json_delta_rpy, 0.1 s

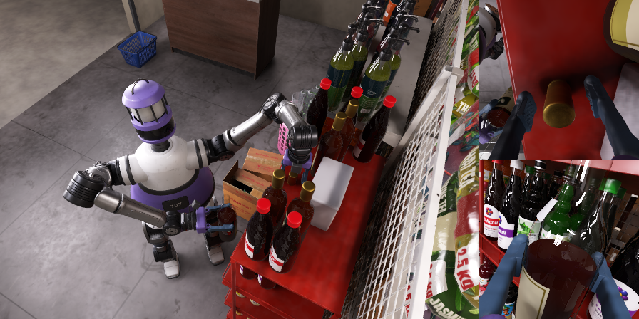R 402 186 1282, 18 98 0, 98 -18 0, 72. L 402 419 1439, 0 -1 -100, 49 87 0, 61. Camera 928 51 2326, -58 19 -79, 30 95 1

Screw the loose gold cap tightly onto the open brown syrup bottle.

{"right": {"grip": 0.62}}
